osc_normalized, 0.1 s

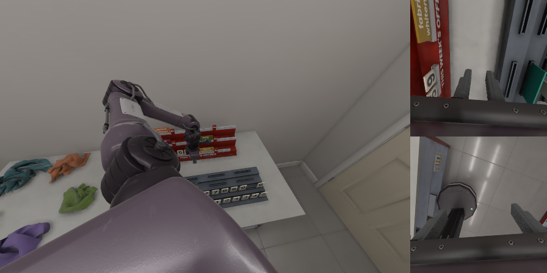R 399 -320 444, 0 0 -100, 0 -100 0, 110. L 301 501 134, 0 0 -100, -42 -91 0, 24. Base. Head 57 46. Camera 98 69 839, 37 58 -73, 84 -55 0

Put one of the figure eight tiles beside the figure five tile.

[0.000, 0.000, 0.000, 0.000, 0.000, 0.000, -1.00, 0.033, -0.134, -0.004, 0.000, 0.000, 0.000, 0.56, 0.000, 0.000, 0.000, 0.000, 0.000]
